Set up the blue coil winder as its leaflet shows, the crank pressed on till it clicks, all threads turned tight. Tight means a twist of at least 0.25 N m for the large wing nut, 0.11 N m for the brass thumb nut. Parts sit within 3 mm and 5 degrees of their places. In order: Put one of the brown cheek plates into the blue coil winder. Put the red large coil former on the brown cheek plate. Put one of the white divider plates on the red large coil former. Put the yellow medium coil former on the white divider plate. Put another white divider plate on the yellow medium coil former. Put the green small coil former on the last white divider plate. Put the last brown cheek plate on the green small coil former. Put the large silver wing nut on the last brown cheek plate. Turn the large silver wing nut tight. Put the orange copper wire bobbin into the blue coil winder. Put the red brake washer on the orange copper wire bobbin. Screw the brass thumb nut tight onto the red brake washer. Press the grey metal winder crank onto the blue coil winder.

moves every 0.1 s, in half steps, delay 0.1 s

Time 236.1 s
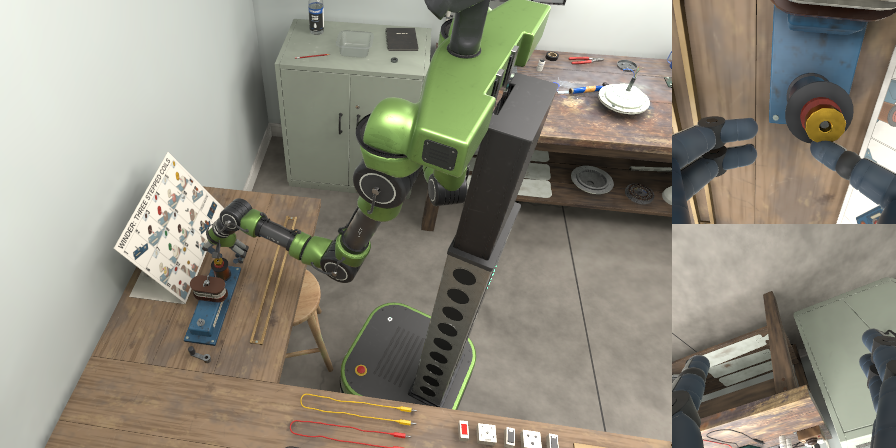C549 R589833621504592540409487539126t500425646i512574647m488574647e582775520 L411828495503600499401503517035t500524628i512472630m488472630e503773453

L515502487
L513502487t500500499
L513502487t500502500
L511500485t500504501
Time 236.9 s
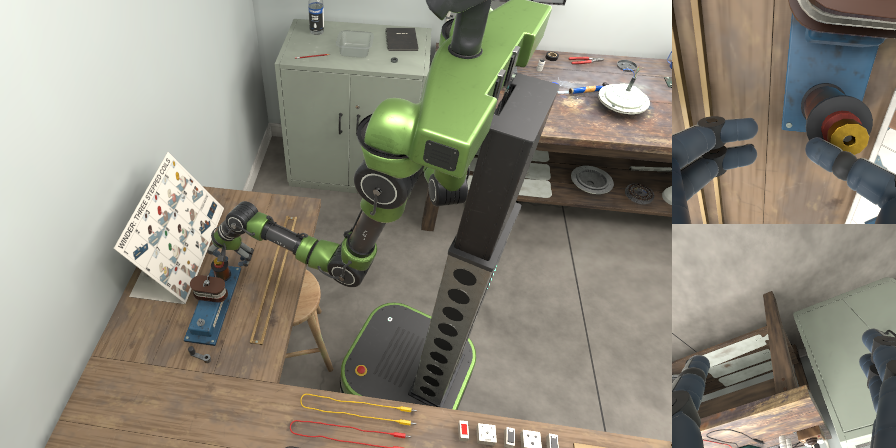C549 R589833621504592540409487539126t500425646i512574647m488574647e582775520 L414828492503600500401503516037t500526628i512472630m488472630e507774450

L499502478t500506502
L497502478t500506502
L493502480
L489502483t500507502
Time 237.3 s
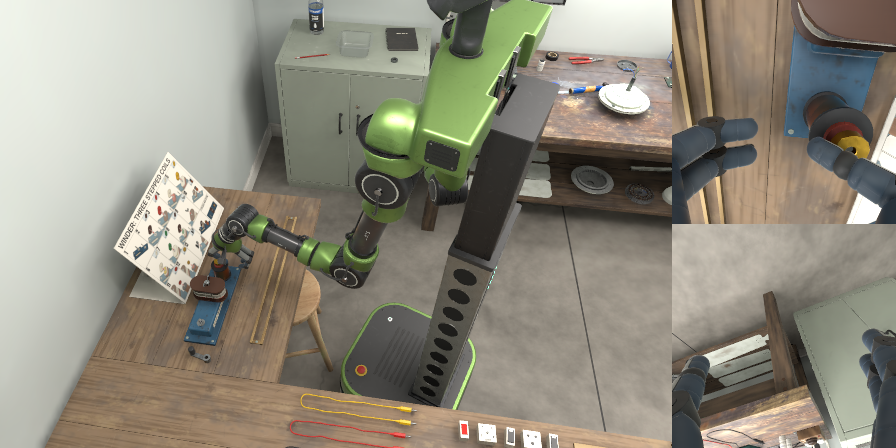C549 R589833621504592540409487539126t500425646i512574647m488574647e582775520 L414827489503600500401503516037t500526628i512472630m488472630e508775449

L487502485t500508503
L485504487
L483504491t500509503
L482504493t500510503
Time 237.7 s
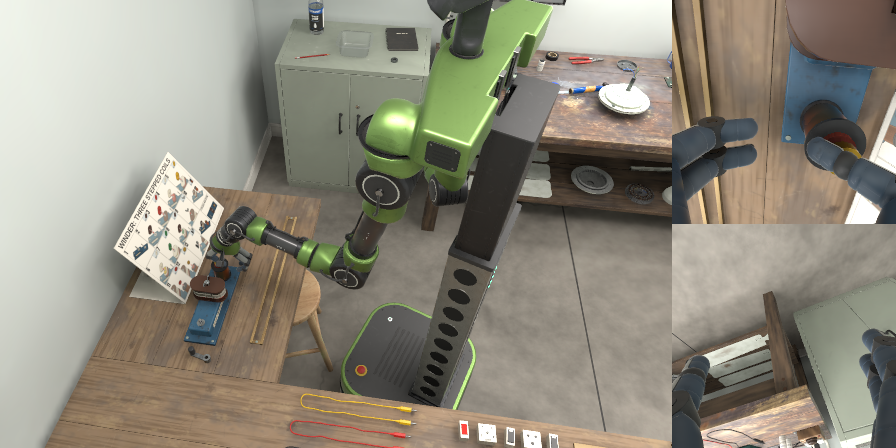C549 R589833621504591540409487539126t500425646i512574647m488574647e582775520 L413827487503600500401503516037t500526628i512472630m488472630e507774449

L480502497
L480502501t500510504
L478502503t500511504
L476502506t500512504
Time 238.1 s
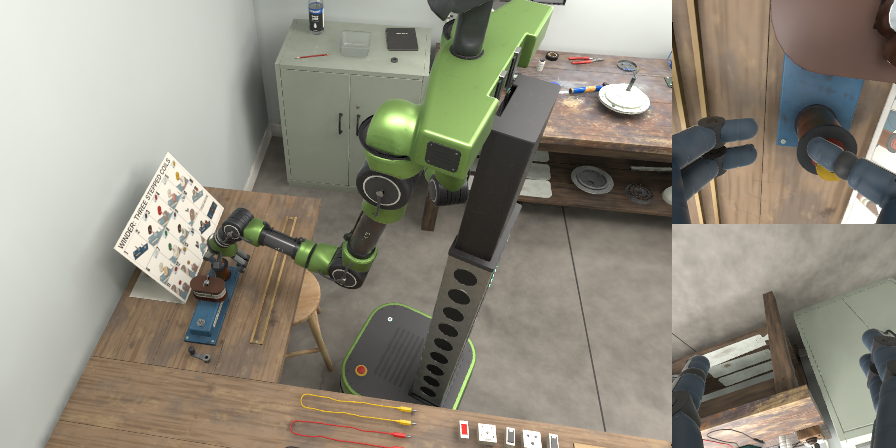C549 R589833621504591540409487539126t500425646i512574647m488574647e582775520 L411827486503600500401503516036t500525628i512472630m488472630e506774449

L475504510t500514504
L498502500500500500500
L500502498t500517505
Lt500518505
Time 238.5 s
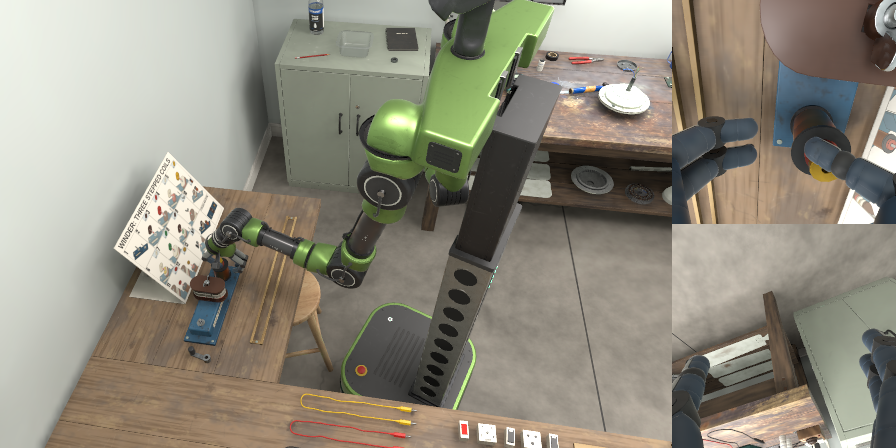C549 R589833621504591540409487539126t500425646i512574647m488574647e582775520 L411827485502600500401502515038t500527629i512472630m488472630e506774449

Lt500516504
L494504502
hold
Lt500510501i500501500m500501500
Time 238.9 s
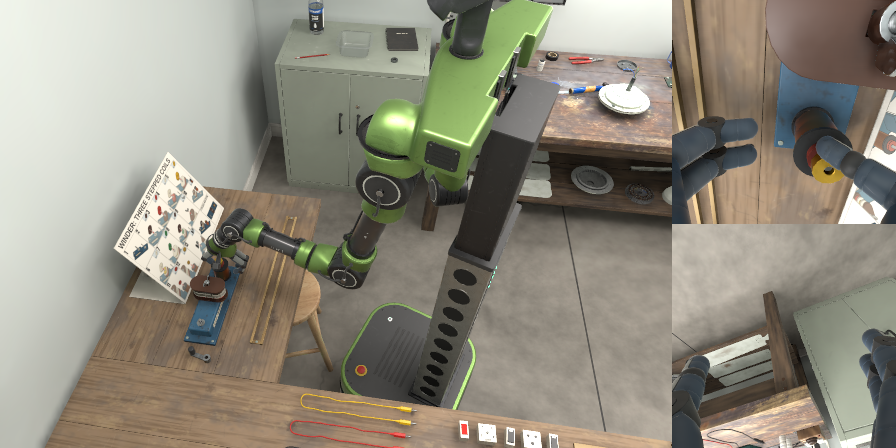C549 R589833621504591540409487539126t500425646i512574647m488574647e582775520 L411827485502600500401502515045t500534631i512472630m488472630e506774449

L496504498498502496500t500499499i500504500m500504500
L497502488t500496498
L487502487498502494500t500494498
L473500492t500495499
L464498506t500495500
